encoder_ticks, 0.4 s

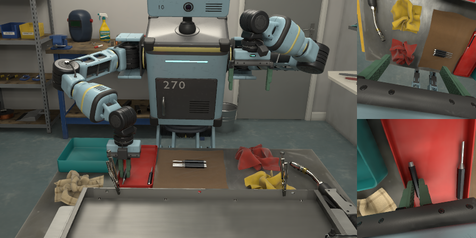R joints 110 39 -107 98 -94 72 -122, 500 -206 18, 0 -1 -100, -3 100 -1, 12. L joints 122 41 -68 103 -75 116 -113, 450 210 329, 0 0 -100, 0 -100 0, 110. Torso joints 446. Base. Camera 1607 13 659, -93 -3 -36, -3 100 1
3303,2495,825,3164,975,2868,661,12,3437,2516,1270,3220,1192,3362,758,110,446,0,0,2048

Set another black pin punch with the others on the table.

3349,2504,832,3187,1009,2898,675,0,3436,2516,1270,3220,1192,3362,758,110,446,0,0,2048
